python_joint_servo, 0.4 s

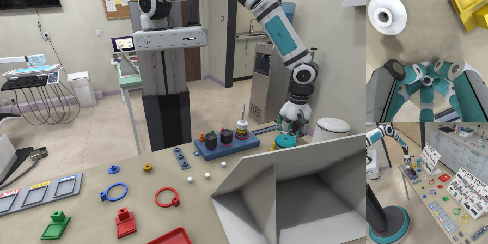R joints -48 76 66 0 38 -145, 484 472 879, 0 0 -100, -98 -21 0, 14, tips 0 -14 146, 14 -5 146, 8 12 145, -9 12 146, -14 -5 145. Torso joints 914. Base. Camera 1064 8 1319, -87 7 -48, 12 99 -7
arm.servo_j([-0.836, 1.328, 1.152, 0.007, 0.657, -2.522])
arm.gripper.move(0.014)
arm.move_thumb(0.000, -0.014, 0.146)
arm.move_index(0.014, -0.005, 0.146)
arm.move_middle(0.008, 0.012, 0.145)
arm.move_ring(-0.009, 0.012, 0.146)
arm.move_little(-0.014, -0.005, 0.145)
torso.move(0.914)
base.move(0.000, 0.000, 0.000)

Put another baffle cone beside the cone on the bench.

arm.servo_j([-0.835, 1.331, 1.147, 0.007, 0.661, -2.532])
arm.gripper.move(0.021)
arm.move_thumb(0.000, -0.019, 0.145)
arm.move_index(0.019, -0.006, 0.145)
arm.move_middle(0.011, 0.016, 0.144)
arm.move_ring(-0.012, 0.016, 0.145)
arm.move_little(-0.018, -0.006, 0.144)
